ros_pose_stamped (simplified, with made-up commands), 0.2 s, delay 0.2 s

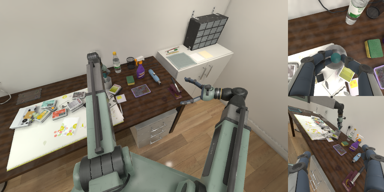R 541 -47 280, 9 94 -32, 91 5 41, 126, tips 0 -75 146, 12 74 147, -12 74 147. L 629 586 152, 38 19 -90, 44 -90 0, 18, tips 0 19 145, 12 -16 146, -12 -17 147. Camera 32 26 791, 59 21 -78, 34 -94 0
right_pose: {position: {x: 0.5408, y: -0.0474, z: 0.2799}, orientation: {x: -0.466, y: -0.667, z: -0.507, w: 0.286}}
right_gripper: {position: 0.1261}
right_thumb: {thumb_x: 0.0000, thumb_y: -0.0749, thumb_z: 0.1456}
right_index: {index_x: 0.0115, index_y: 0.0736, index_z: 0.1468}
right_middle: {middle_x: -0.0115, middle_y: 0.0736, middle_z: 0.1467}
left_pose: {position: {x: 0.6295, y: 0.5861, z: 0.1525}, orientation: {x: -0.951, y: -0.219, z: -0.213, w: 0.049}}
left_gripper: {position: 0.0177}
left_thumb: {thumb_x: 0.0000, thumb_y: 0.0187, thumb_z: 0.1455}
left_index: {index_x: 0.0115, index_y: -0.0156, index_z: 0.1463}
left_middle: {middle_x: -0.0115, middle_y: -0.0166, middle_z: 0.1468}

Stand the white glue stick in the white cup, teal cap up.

left_pose: {position: {x: 0.6292, y: 0.5856, z: 0.1037}, orientation: {x: -0.952, y: -0.219, z: -0.209, w: 0.048}}
left_gripper: {position: 0.0029}
left_thumb: {thumb_x: 0.0000, thumb_y: 0.0133, thumb_z: 0.1438}
left_index: {index_x: 0.0115, index_y: -0.0123, index_z: 0.1452}
left_middle: {middle_x: -0.0115, middle_y: -0.0130, middle_z: 0.1454}
